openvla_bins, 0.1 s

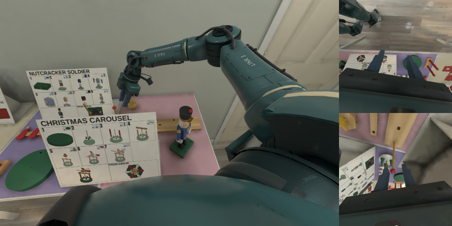R -216 -53 594, -45 72 53, 55 69 -47, 32. L -423 196 128, 0 68 74, -99 -8 7, 55. Base. Head -34 47. Camera 605, 0 -69 -73

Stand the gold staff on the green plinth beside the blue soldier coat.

125 130 131 123 136 135 75 128 128 128 128 128 128 127 128 128 128 128 128
